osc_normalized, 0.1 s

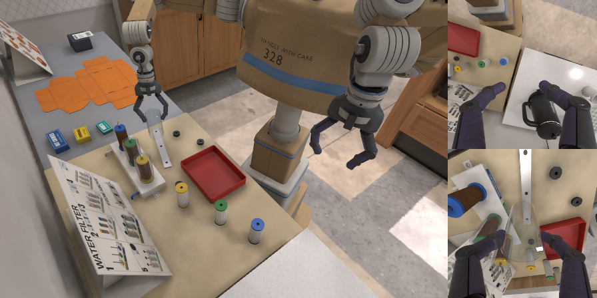R 326 -415 186, 16 20 -97, -77 63 0, 52, tips 0 -34 146, 0 35 146. L 405 237 463, 0 0 -100, -1 100 0, 54, tips 0 35 146, 0 -35 147. Base. Camera 871 255 888, -59 -37 -72, -56 82 4

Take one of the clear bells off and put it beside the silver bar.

[-0.069, 0.081, -0.098, 0.000, 0.000, 0.000, 0.42, 0.000, 0.000, 0.000, 0.000, 0.000, 0.000, 0.000, 0.000, 0.000, 0.000, 0.000, 0.000, 0.15, 0.000, 0.000, 0.000, 0.000, 0.000, 0.000, 0.000, 0.000, 0.000]
